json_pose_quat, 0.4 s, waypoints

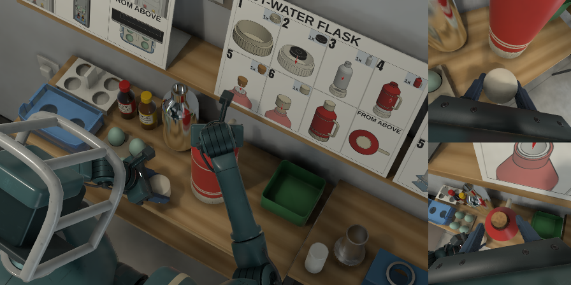R 545 -45 294, 53 29 -80, 50 -87 2, 68. L 460 63 51, 46 -41 -79, -66 -75 0, 58. Base. Camera -223 -440 1665, 46 24 -85, 50 -87 3
{"right": {"position": [0.545, -0.045, 0.294], "rotation": [0.074, -0.916, -0.248, -0.308], "gripper": 0.068}, "left": {"position": [0.460, 0.063, 0.051], "rotation": [0.114, 0.884, -0.336, 0.303], "gripper": 0.058}, "base": [0.000, 0.000, 0.000]}

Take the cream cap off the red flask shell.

{"right": {"position": [0.558, -0.037, 0.258], "gripper": 0.066}, "left": {"position": [0.462, 0.064, 0.023], "rotation": [0.113, 0.886, -0.332, 0.304], "gripper": 0.081}}
